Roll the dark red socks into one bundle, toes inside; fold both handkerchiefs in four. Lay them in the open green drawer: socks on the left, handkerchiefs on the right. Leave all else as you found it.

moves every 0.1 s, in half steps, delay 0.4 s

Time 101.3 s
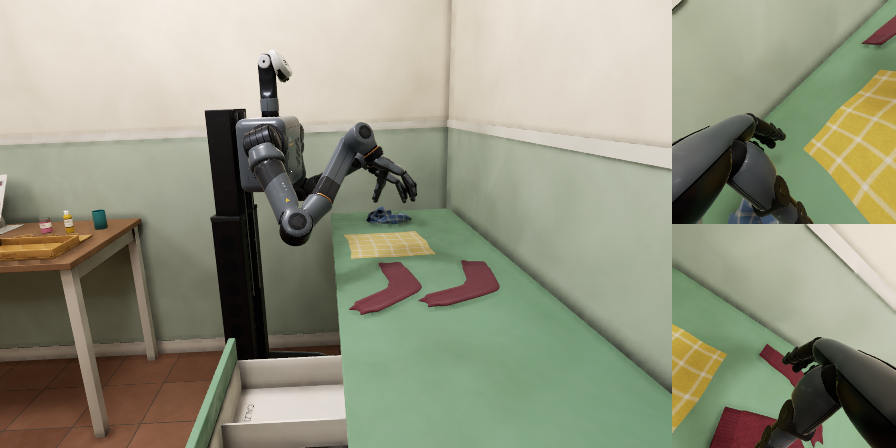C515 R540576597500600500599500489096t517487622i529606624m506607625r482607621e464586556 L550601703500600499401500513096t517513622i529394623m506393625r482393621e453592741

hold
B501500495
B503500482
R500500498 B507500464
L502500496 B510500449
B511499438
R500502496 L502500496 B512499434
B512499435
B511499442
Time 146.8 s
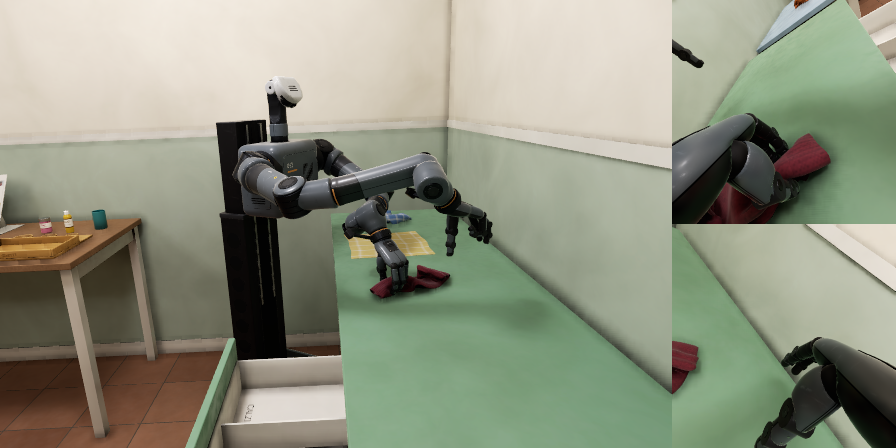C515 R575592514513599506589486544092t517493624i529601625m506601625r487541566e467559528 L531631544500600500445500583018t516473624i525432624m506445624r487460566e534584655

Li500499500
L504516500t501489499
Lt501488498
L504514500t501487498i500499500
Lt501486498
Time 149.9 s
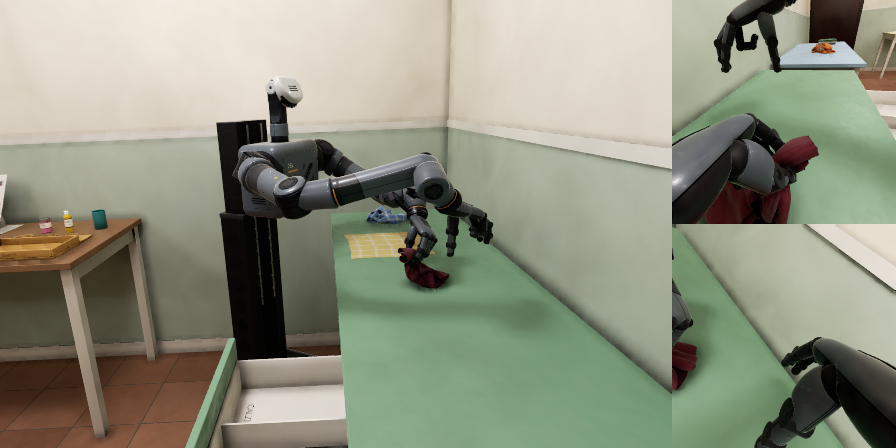C515 R576592514513599506589486544092t517493624i529601625m506601625r487541566e467559528 L548613555455584470444499583000t519460624i525439623m506448627r486457556e541587678

L540496529482500526500
L540502527484500525500
L542508529484500525500
L544514528486502523500
L544520528486500521500
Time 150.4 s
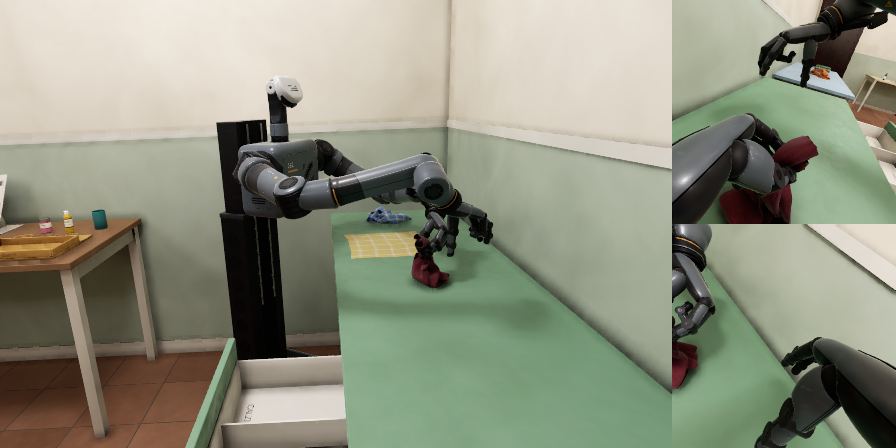C515 R576592514513599506589486544092t517492624i529601625m506601625r487541566e467559528 L559609563436564457444499583000t519460624i525439623m506448627r486457556e541588686

L540524529486500521500
L536528527486500521500
L534526523486500521500
L534528523490500519500
L536530523491500515500
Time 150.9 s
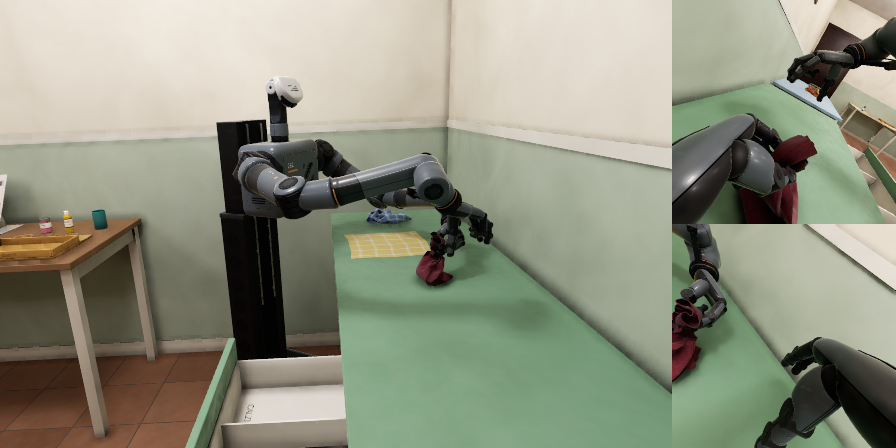C515 R576592514513599506589486544092t517493624i529601625m506601625r487541566e467559528 L570611570424542449444499583000t519460624i525439623m506448627r486457556e538592686

L530528520493500513500
L521526514493500511500
L511514509
hold
hold
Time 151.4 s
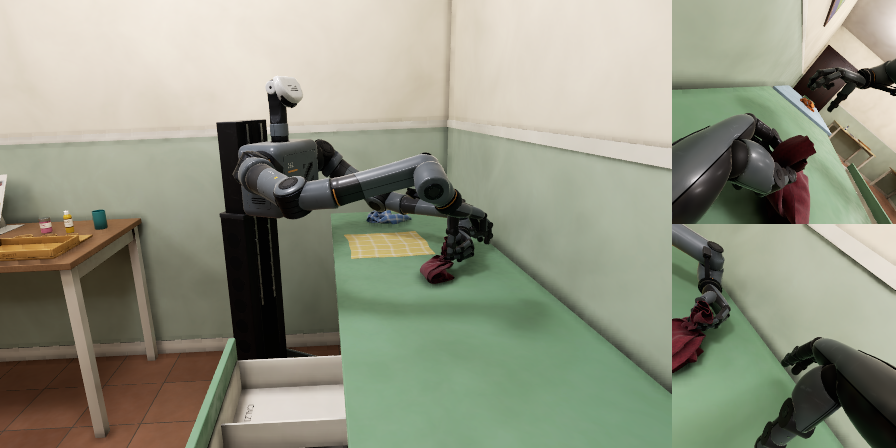C515 R576592514513599506589486544092t517493624i529601625m506601625r487541566e467559528 L580618577419522446444499583000t519459624i525439623m506448627r486457556e537593679

hold
hold
hold
Lt500482493i500502500m500512493r500500501
L500500500t499497497i500495501m500499496r500501504
Lt498516500i501488502m500482498r500500506
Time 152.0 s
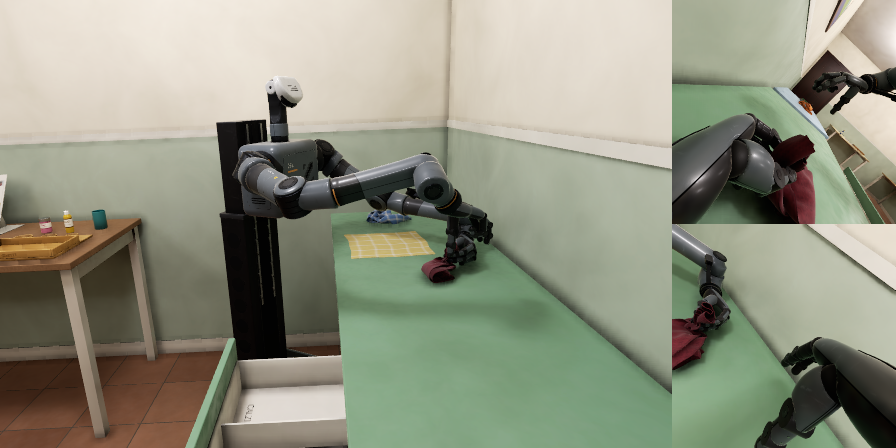C515 R576592514513599506589486544092t517493624i529601625m506601625r487541566e467559528 L582621578418518445444499583000t519459624i525439623m506448627r486457556e537591675

Lt498525500i501486501m500478498r500502508
Lt498527501m500478499r500502507
Lt499514500m500489499
Lt500504500m500497500
Lt500499500
hold
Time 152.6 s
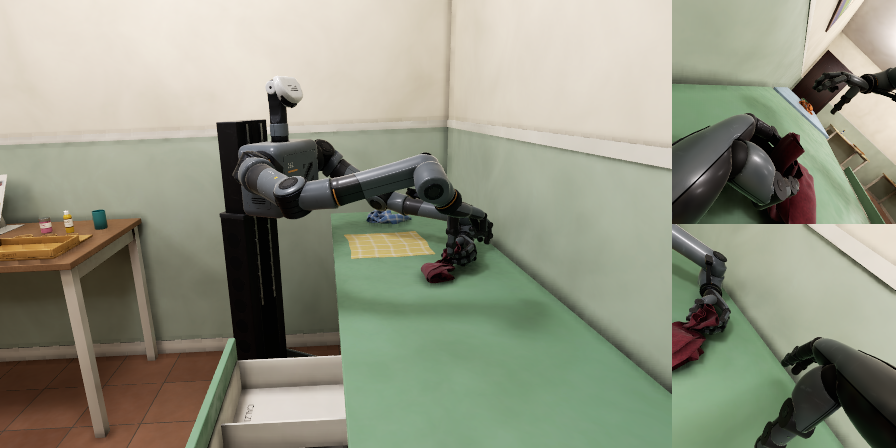C515 R576592514513599506589486544092t517492624i529601625m506601625r487541566e467559528 L582621578418518445444499583032t517476624i526426624m506429625r487459564e537591675

hold
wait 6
L506496505
L521488514
L534478525
L539470537
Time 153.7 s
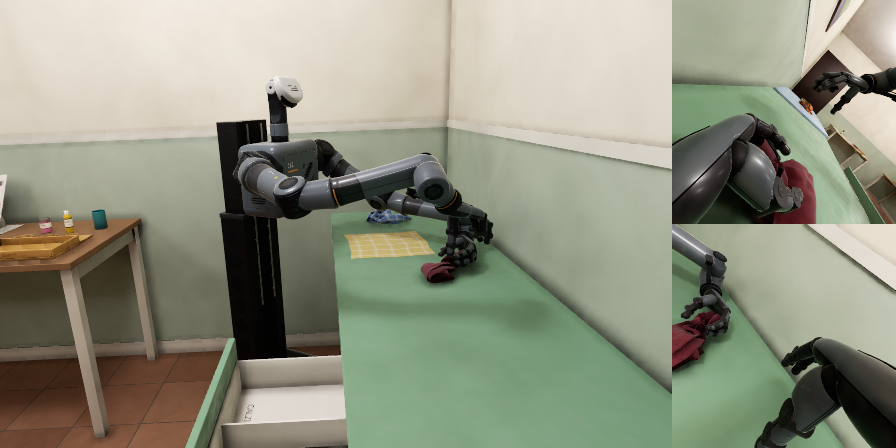C515 R576592514513599506589486544092t517493624i529601625m506601625r487541566e467559528 L582621578418518445444499583044t517484623i526423624m506423625r487460567e537591675

L532466544505500494500
L511468541515498483500
L491472541520496476500e498518598
L479472540520496474500
R499500508 L473472540522496474500
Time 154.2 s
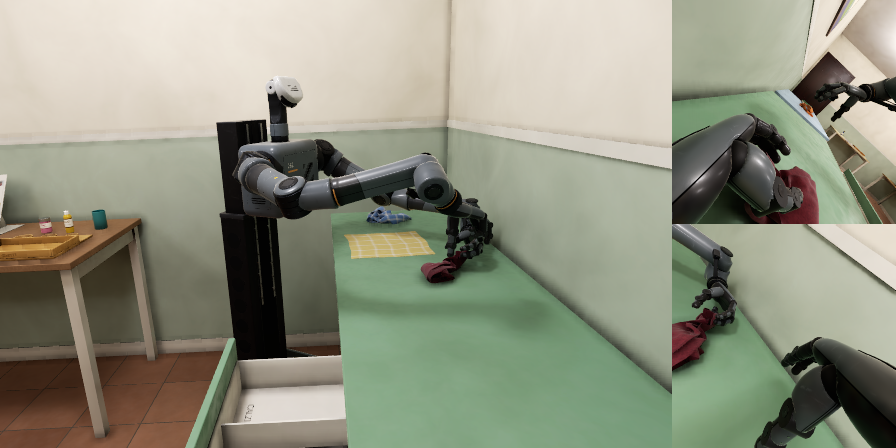C515 R576593514513599506589486544092t517493624i529601625m506601625r487541566e467559528 L589615585418518445444499583044t517484623i526423624m506423625r487460567e540586674

R498506524498498502500 L471472540522496474500
R493510543498496504500e485502491 L471470540522496474500
R491514561498494506500 L473472540522496474500
R490516577497494506500 L473472540520498474500
R491518591495492506500 L473472540522498474500e493458563
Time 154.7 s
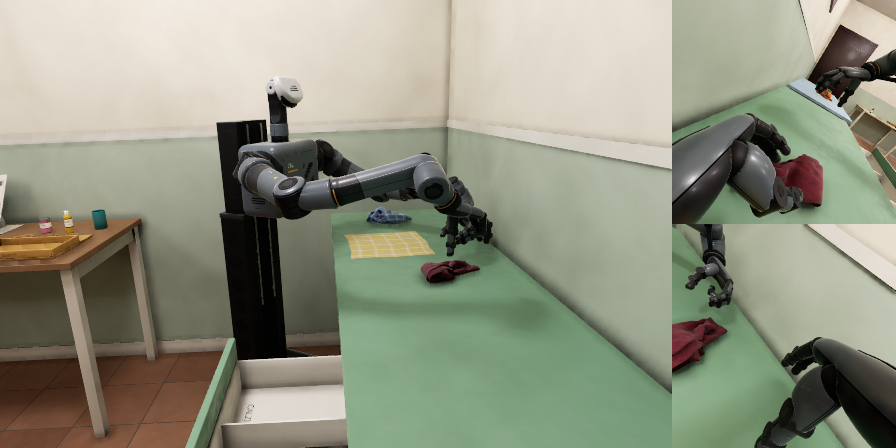C515 R576593515512599506589486544092t517492624i529601625m506601625r487541566e467559528 L587609596428547449440496580044t517484623i526423624m506423625r487460567e540588698

R490520595495492506500 L473474540522496474500e493452559
R488520595497492508500 L473472540522496474500
R489518589497492508500 L471474540522496474500
R492516577497494506500 L471476538522496474500
R493514563498494504500 L473476538522498474500
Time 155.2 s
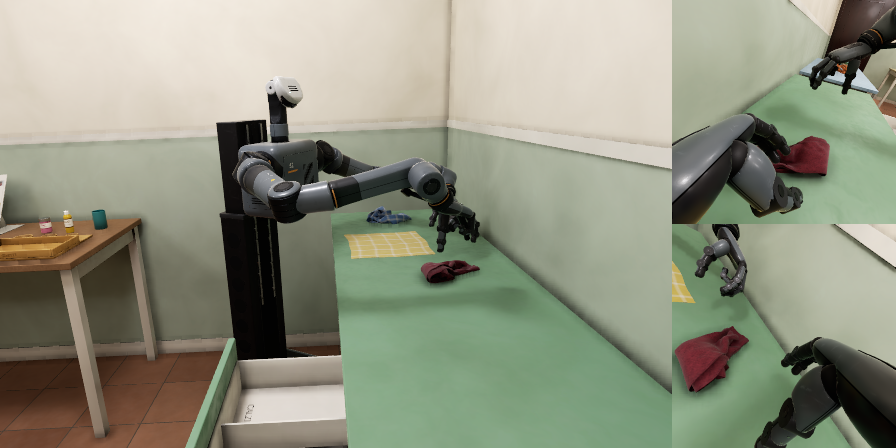C515 R573597535507600503586493550092t517493624i529601625m506601625r487541566e463561526 L580602608445573459436495577044t517484623i526423624m506423625r487460567e538580718

R495508543 L473476538522498474500
R496506526500498502500 L473474538522496474500
L473476538522496474500
L473476538522496474500
L475478534520496478500
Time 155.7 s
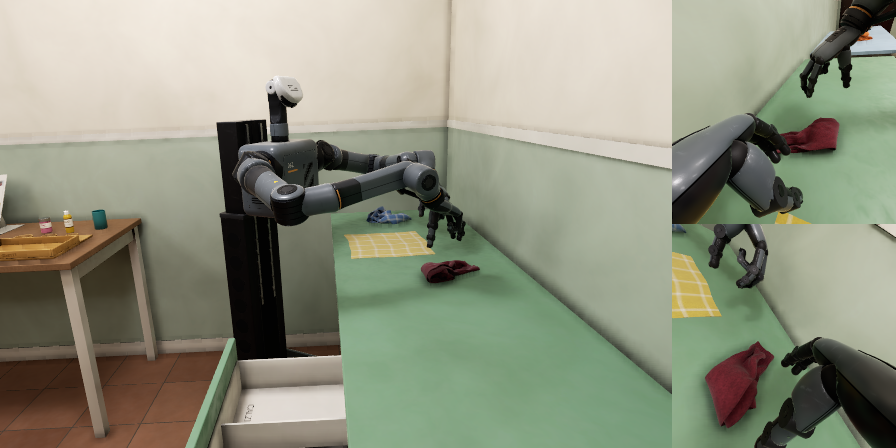C515 R570601556501600500583499556092t517492624i529601625m506601625r487541566e464563527 L573596620468591474432497573044t517484623i526423624m506423625r487460567e535568731

L478482530518498480500
L484488523515498485500
L489492517509498489500
L493494511507500493500
L495496506506500496500
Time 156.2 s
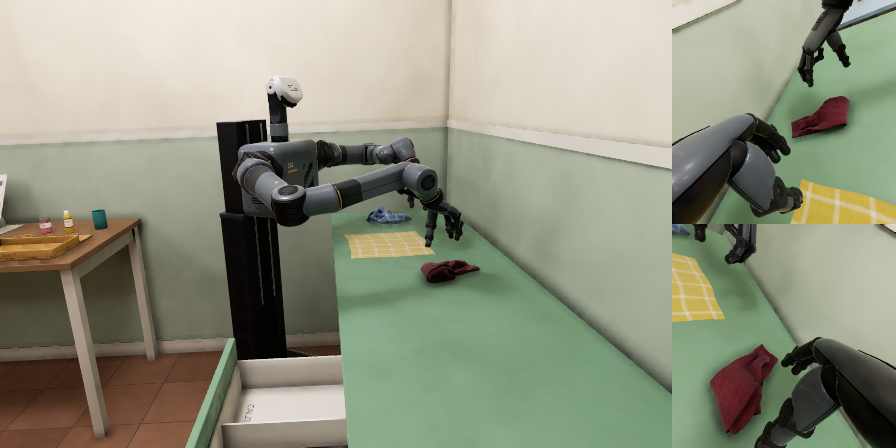C515 R570602558500600500583500556092t517492624i529601625m506601625r487541566e464564527 L567590631491599492428499569044t517484623i526423624m506423625r487460567e530557739

hold
hold
hold
R501508508500506500500
R499520516500512500500
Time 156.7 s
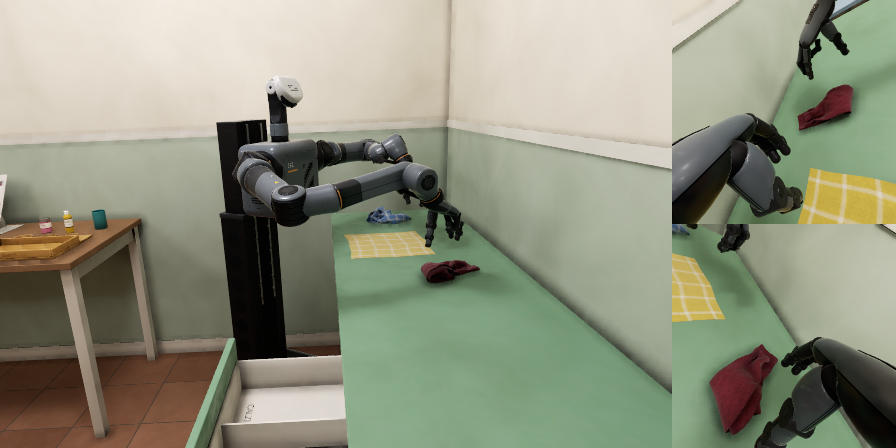C515 R570602558500600500583500556092t517492624i529601625m506601625r487541566e464564527 L565588634500600500427500569044t517484623i526423624m506423625r487460567e529552741

R498530524498518500500
R498538530498522500500
R499540532500524500500
R496546530500524500500
R498548522500518500500
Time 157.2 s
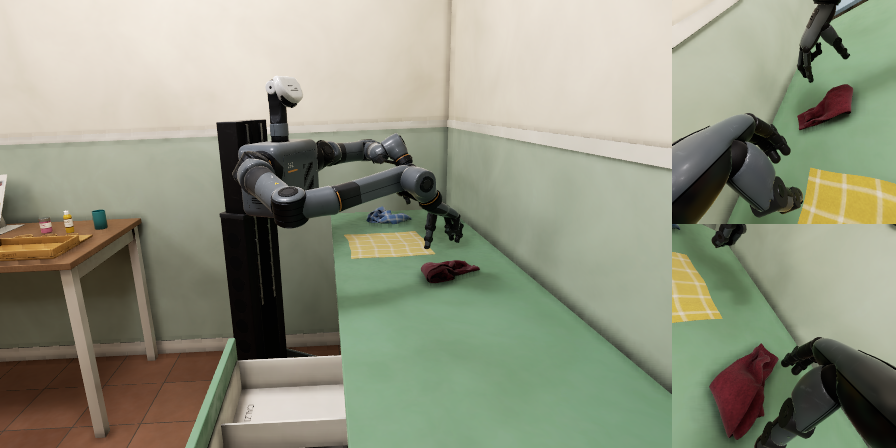C515 R570605561500600500586500551092t517492624i529601625m506601625r487541566e464565527 L565588634500600500427500569044t517484623i526423624m506423625r487460567e529552741

R499552514500510500500
R500554506
R500554502
R500546500
R500536500e498508502
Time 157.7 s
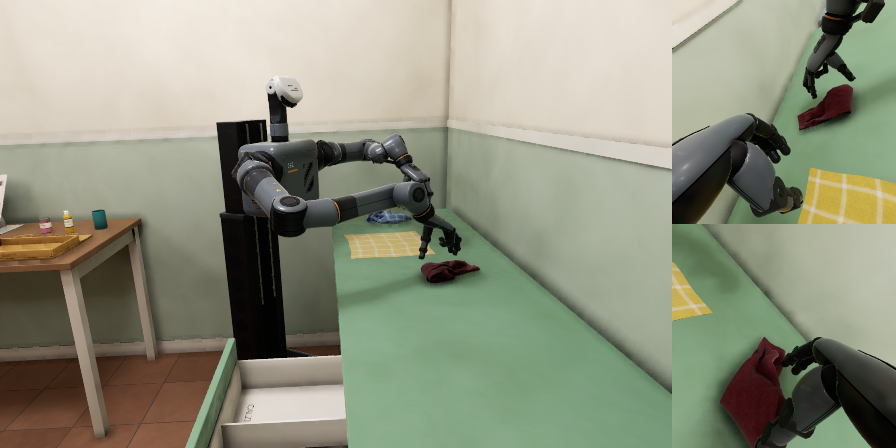C515 R569617568499600500594501533092t517492624i529601625m506601625r487541566e463571529 L565588634500600500427500569044t517484623i526423624m506423625r487460567e529552741

R500516500
hold
R500500500
hold
hold
